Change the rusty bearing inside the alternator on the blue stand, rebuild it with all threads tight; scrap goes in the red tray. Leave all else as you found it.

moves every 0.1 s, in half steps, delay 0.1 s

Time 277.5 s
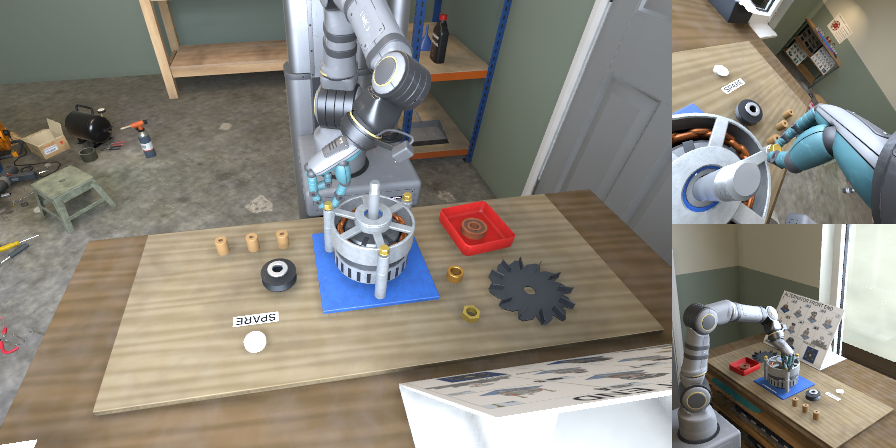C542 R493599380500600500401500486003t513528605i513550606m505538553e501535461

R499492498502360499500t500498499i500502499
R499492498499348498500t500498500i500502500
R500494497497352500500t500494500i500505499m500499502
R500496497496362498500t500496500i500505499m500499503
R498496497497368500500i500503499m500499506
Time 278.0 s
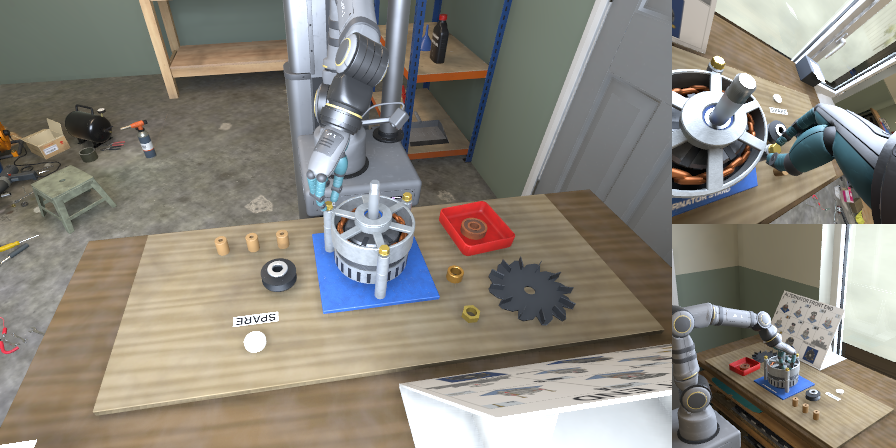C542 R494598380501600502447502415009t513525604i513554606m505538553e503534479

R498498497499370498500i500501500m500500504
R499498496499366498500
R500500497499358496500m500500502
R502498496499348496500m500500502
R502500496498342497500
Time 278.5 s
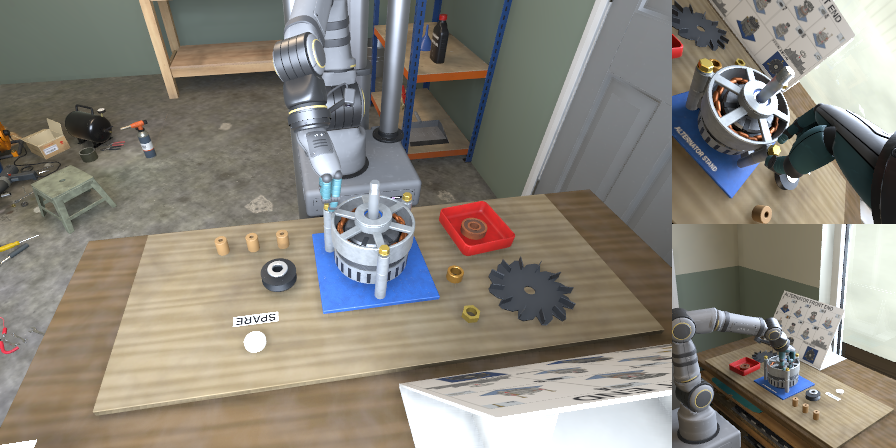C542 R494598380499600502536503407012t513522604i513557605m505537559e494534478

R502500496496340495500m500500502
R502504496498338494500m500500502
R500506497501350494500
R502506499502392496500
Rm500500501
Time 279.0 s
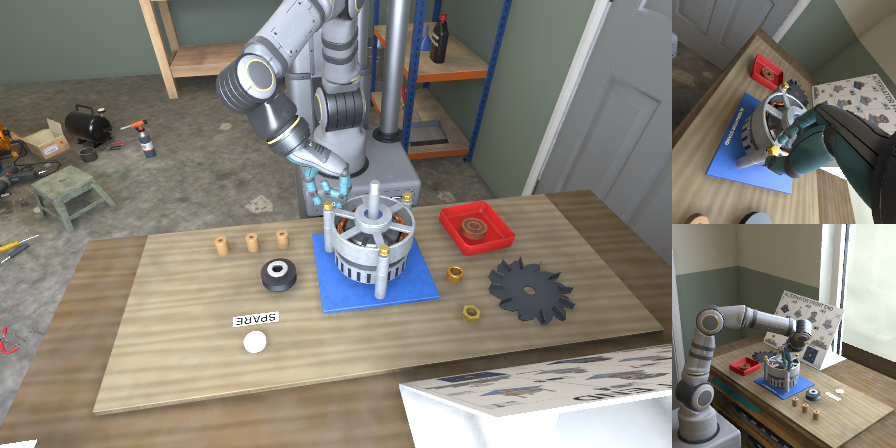C542 R494598379499600499599501489012t513522604i513557605m505537561e499537449

hold
R500500500502494499500
R500500500
hold
hold
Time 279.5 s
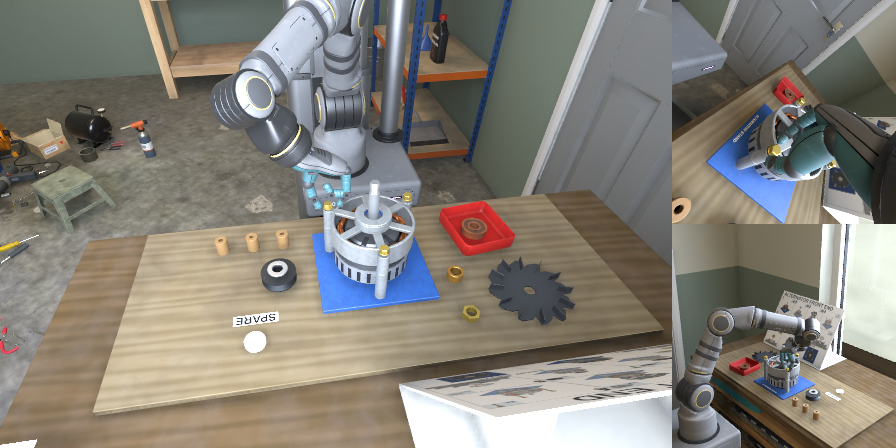C542 R494599380500600500599500515012t513522604i513557605m505537562e500540443

R498500501500498500500t499504500i500496500
R498500501500494500500
R498500501500492500500i500496500
Rt500504500i500495500
R499500498500500500500
R499500498500506500500t500502500i500495500
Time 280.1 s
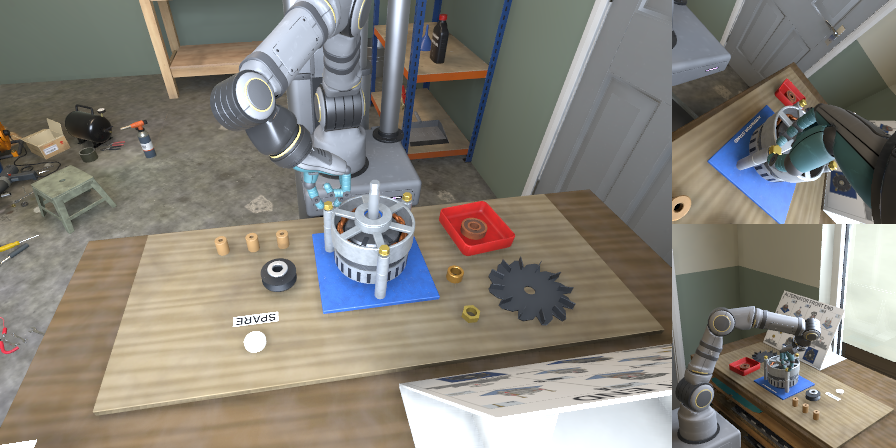C542 R494599380500600500598500518006t513526604i513553605m505537562e500540442

R500500500500512500500t500499500i501495500
R500500500500516500500t500503499i500497499
R500500500500544500500t501509497i501492497m500500498
R499500498500588500500t502514496i502488495m500500497
R499498498500628500500t502514496
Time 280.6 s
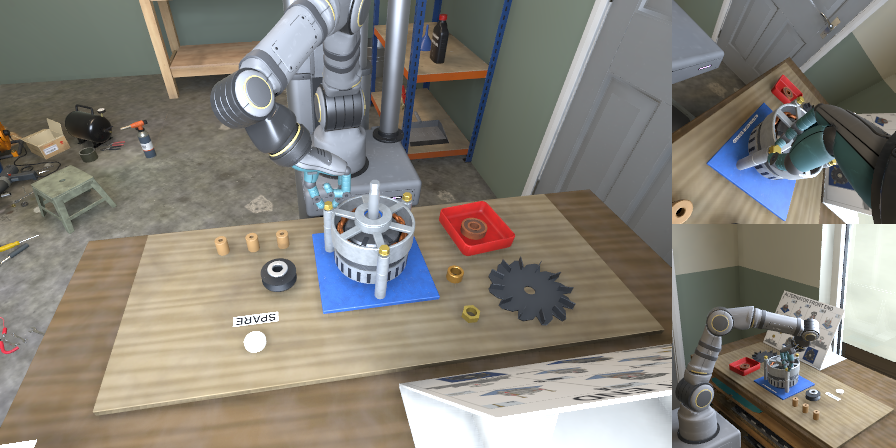C542 R494599380500600500600500508003t512527604i513549605m505537562e500539444

R500498500500650500500m500500497
R500498500500654500500m500500497
R500498500500652500500
R499496498498646501500i502488495m500500497
R499496498496640501500
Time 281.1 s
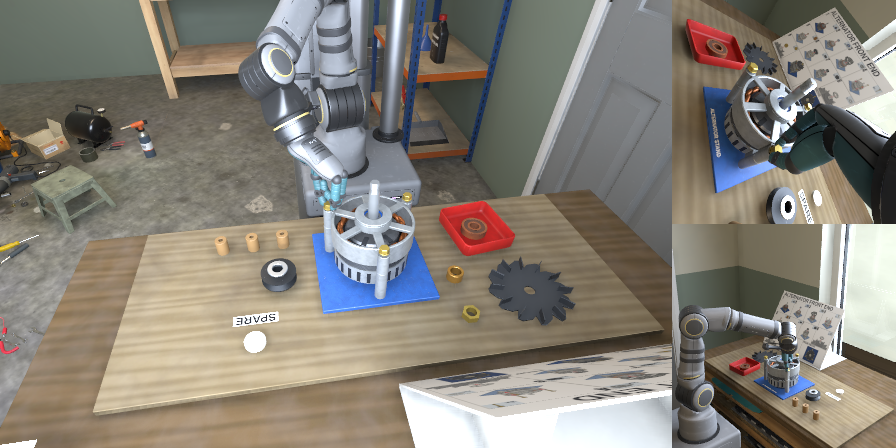C542 R494599380499600502564502423002t511529604i513549605m506537557e494534471

R499498498494634502500
R499498498495630504500m500500498
R499496498497628502500
R497496500500632503500
R497498500500644503500t503511496m500501498
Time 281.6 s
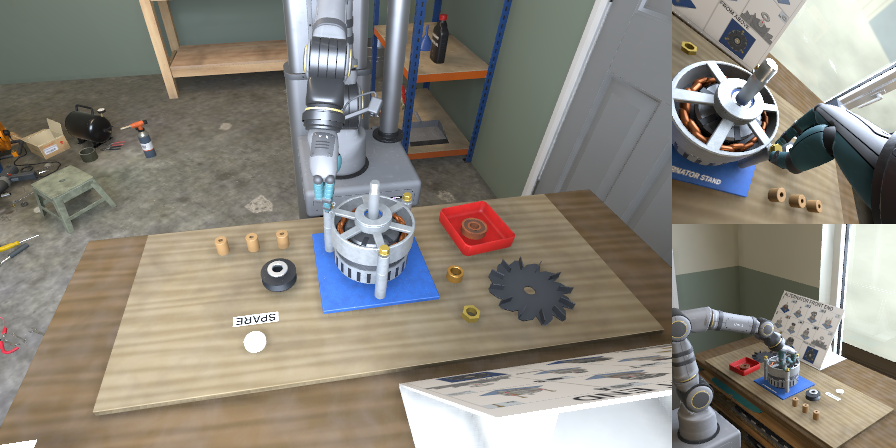C542 R494599380501600501476501403001t512530604i513550605m506537554e500535482

R497498500500654503500
R497498500498660504500
R500498500499640506500
R500498500499592506500
R500498500501546504500
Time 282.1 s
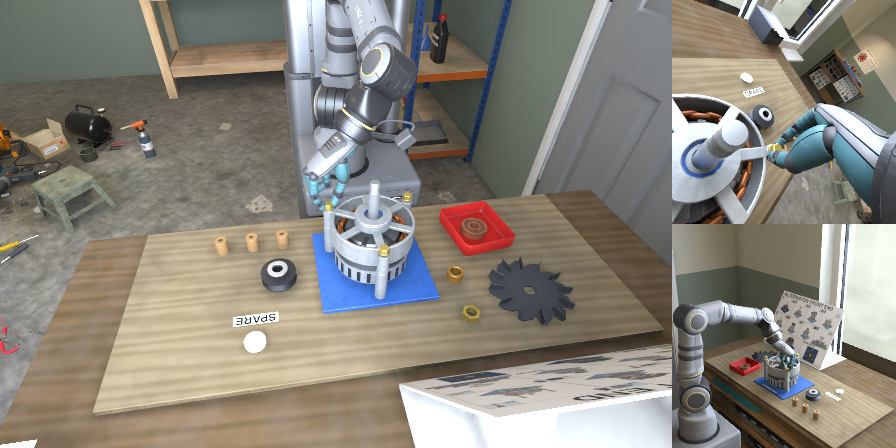C542 R494599380502600500405502470002t513529604i513550605m506538553e502534465

hold
hold
hold
R498498501500492500500t502509497i502489496
R498498501500476500500t501503499i501496499
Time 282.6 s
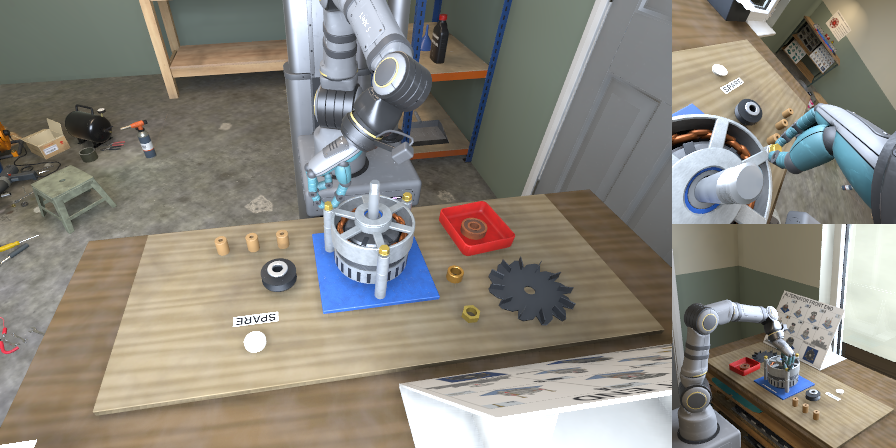C542 R494599380500600500401500490002t513529604i513550605m506538552e500535459

R497494500500436500500t500499500i500501500
R499492498502392499500
R499490498502360499500t499498500i499502500
R499492498500348500500i500502500
R499494498497352500500t500496500i500503500
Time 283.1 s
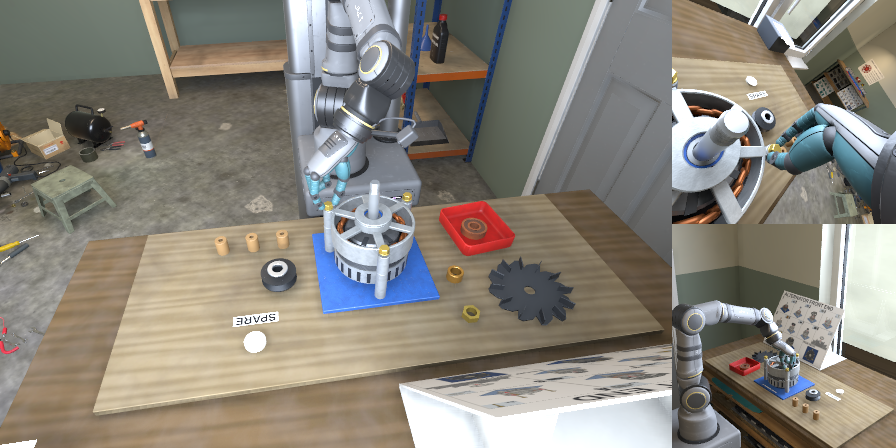C542 R494598380501600502417502445006t513527604i513552605m506538552e503534472

R499496496496360498500t500497500i500503499
R499496496496366498500m500500501
R499496496496368498500t500498500i500501500m500499504
R499498496499366498500m500500505
R500500497499358498500m500500505
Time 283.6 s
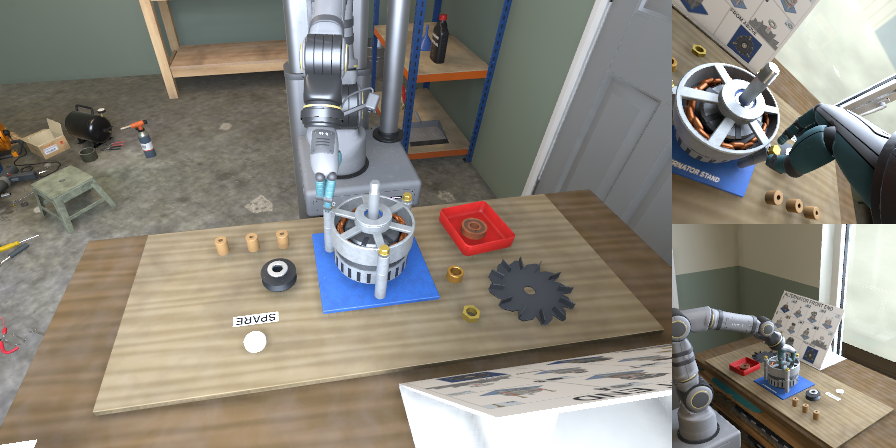C542 R494598380500600502500502400011t513524604i513556605m506538554e497535482

R500500497499350496500i500501500
R500500497498344497500
R499500496496340495500m500500502
R502502496498338497500
R500504497499350496500
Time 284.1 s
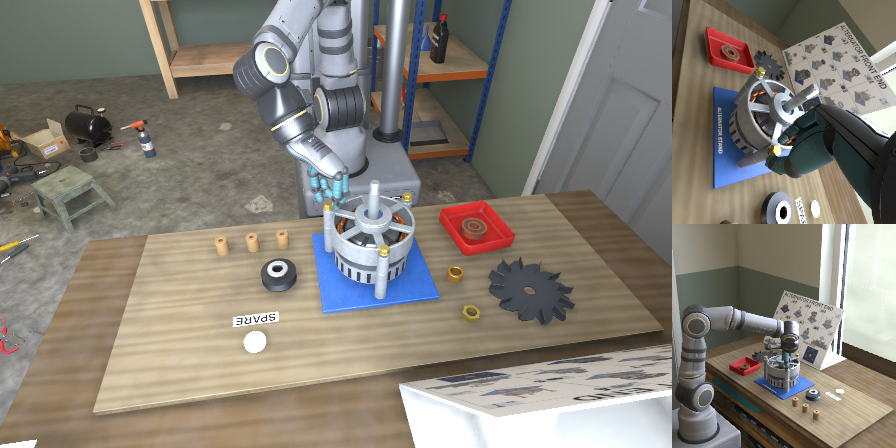C542 R493598380498600501585502447012t513523604i513557605m506538559e496534462

R502506499502392496500m500500502
hold
hold
R500500500
Rm500499501
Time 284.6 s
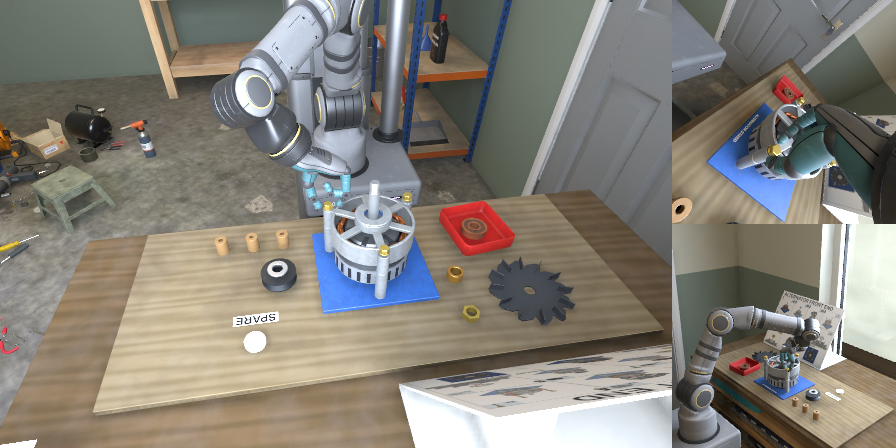C542 R494599380500600500599500514012t513522604i513557605m506537561e500540443

hold
R500500500500494500500t500504500i500496500
R500500500500486500500
R500500500500482500500i500496500
Rt500503500i500495500
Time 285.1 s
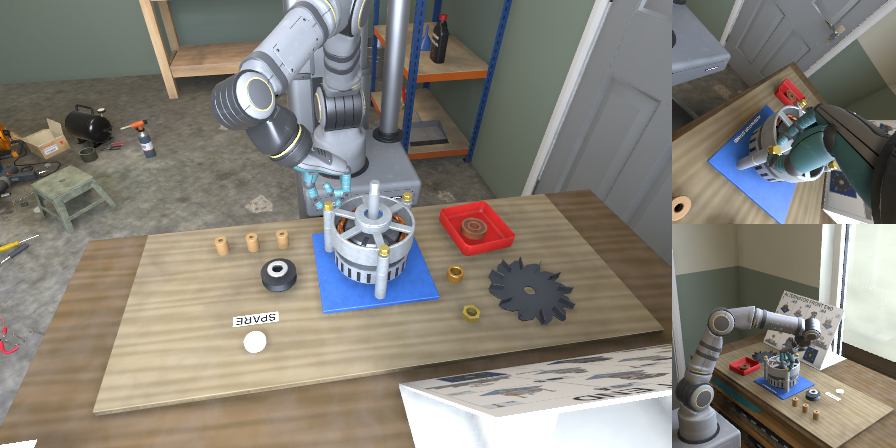C542 R494599380500600500598500518007t513525604i513554605m506536562e500540442

R499500498502496499500t500503500
R499500498500504500500t500499500i501495500
R499500498500514500500i501495500
R500500500500522500500t500501500i500499500
R500500500500554500500t500507499i500494498m500500499
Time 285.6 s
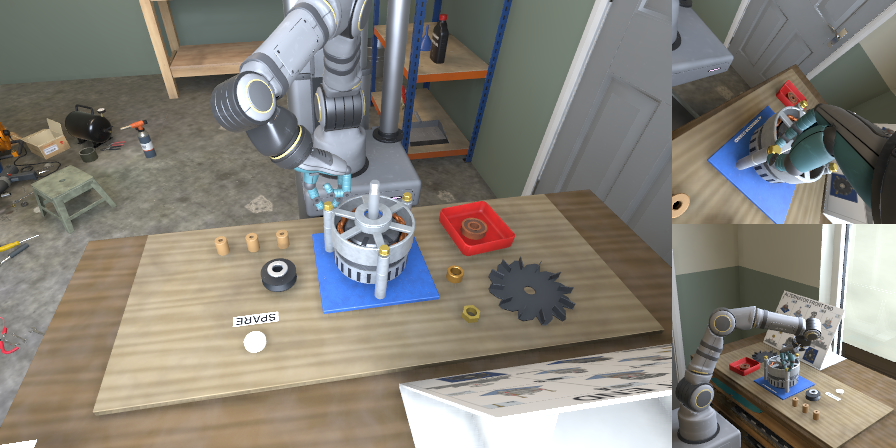C542 R494599380500600500598500518005t513525604i514549606m506536562e500541442

R499498498500594500500t501512497i502490496m500500497
R500498500500632500500t501514496i502487495
R498498501500652500500i502488495m500500497
R498498501500656500500t502514496i502487495m500500497
R499498498500652500500
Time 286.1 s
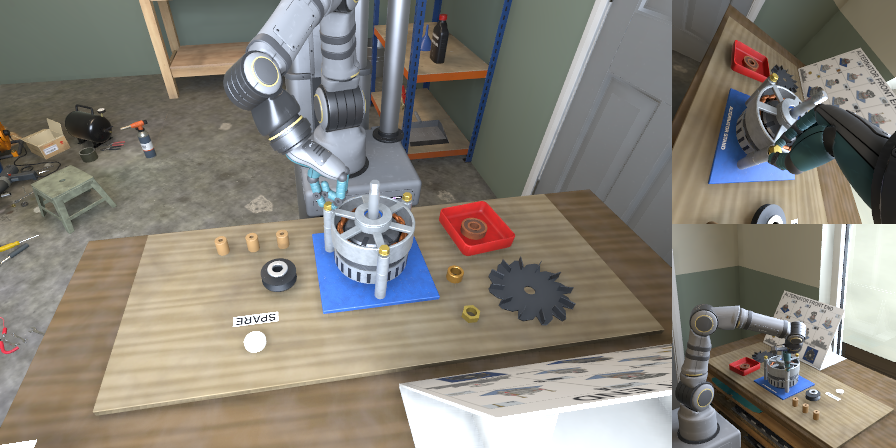C542 R494599380499600501585501447002t511528604i513548605m506537559e498535458

R499496498497646500500i502487495m500500497
R499496498496640501500
R499496498494634502500
R499498498497630502500t504512496m500500498
R499496498498628504500
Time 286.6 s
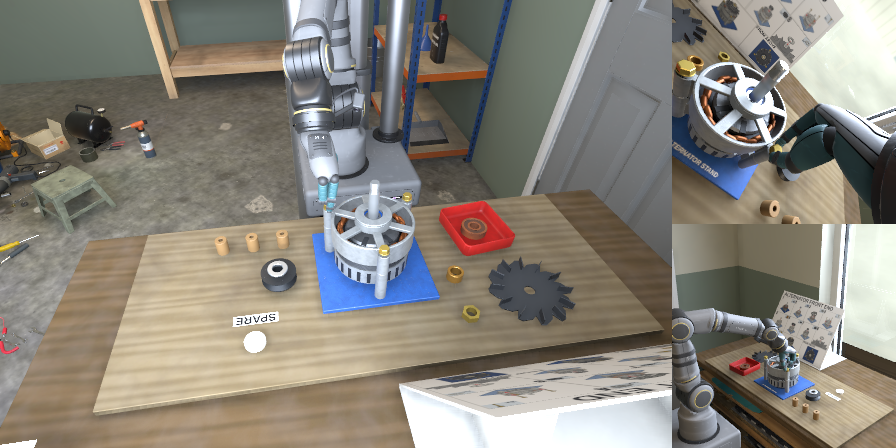C542 R494599380501600502502502400001t511529604i513549605m506537556e495535481

R497498500500634503500
R498498501500644503500m500501498
R498498501498654504500
R500498500499660506500
R500498500499640506500
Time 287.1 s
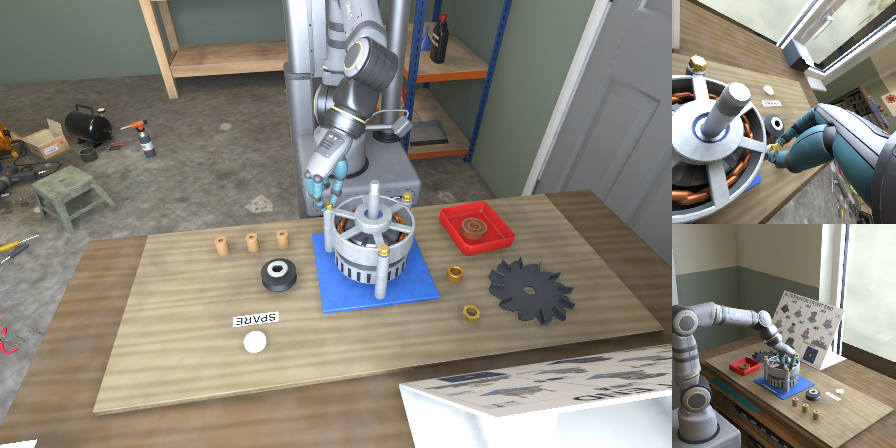C542 R494599380502600501419502442002t513529604i513550605m506538553e503534475

R500498500499592506500
R500498500501546504500
hold
hold
hold
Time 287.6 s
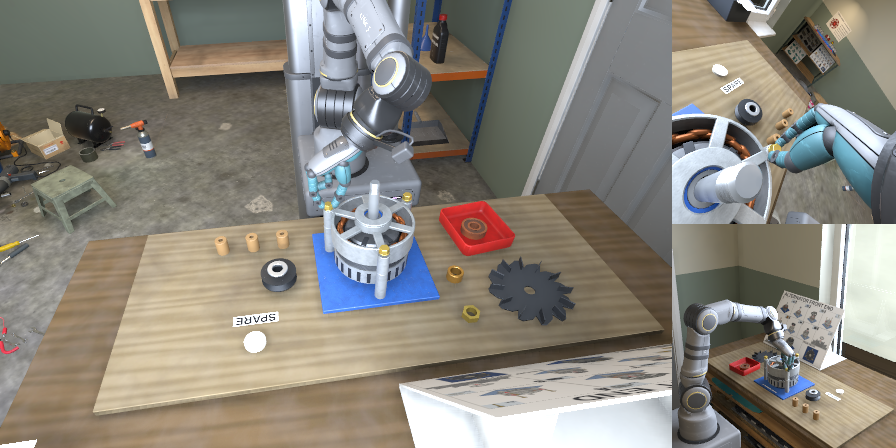C542 R494599380500600500401500490002t513529604i513550605m506538553e500535460

R500498500500492500500t501509497i502488496
R499498498500476500500t501504499i501496499
R499494498499436498500t500499500i500501500
R499492498500392497500t500499500i500501500
R499492498502360499500t500498500i500501500
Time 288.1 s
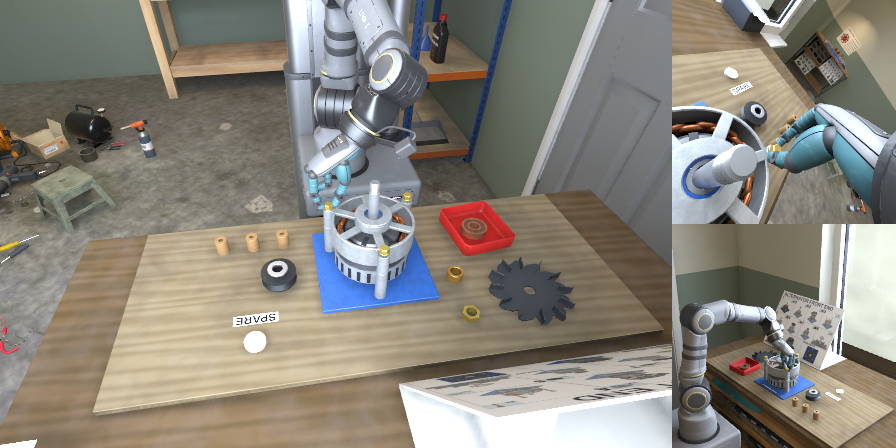C542 R494599380500600500404500471004t513528604i513551606m506538553e501534463

R499492498500348500500t500498500i500502500
R499494498497352500500t500495500i500504499m500500501
R499494498496360498500i500505499m500499504
R498496497496368498500i500504500m500499503
R498498497496370498500i500501500m499499506
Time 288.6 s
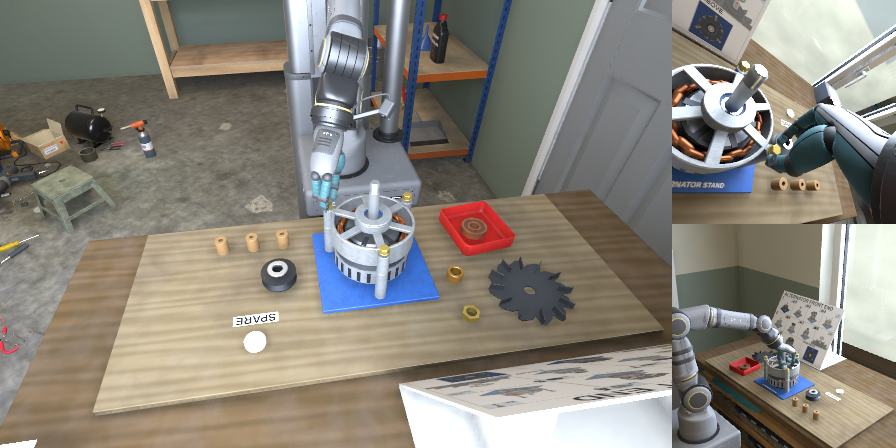C542 R494598380500600502473502404011t513523605i513556605m506537555e502535481

R499500496499366498500m499500505
R500500497499358498500m500500505
R502498496499348498500m500500503
R500500497498342497500
R502500496496340495500m500500501
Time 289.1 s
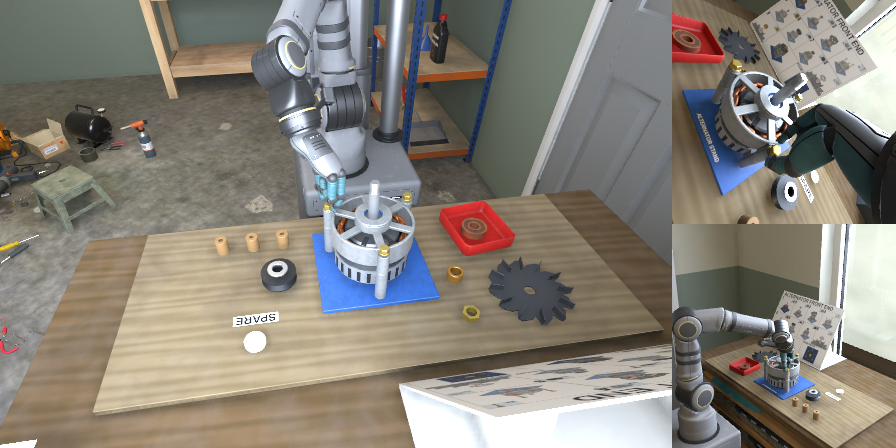C542 R494598380499600502564502423012t513522604i513557605m505536561e494534474

R502504496499338496500
R500506497499350496500
R502506499502392496500
hold
hold
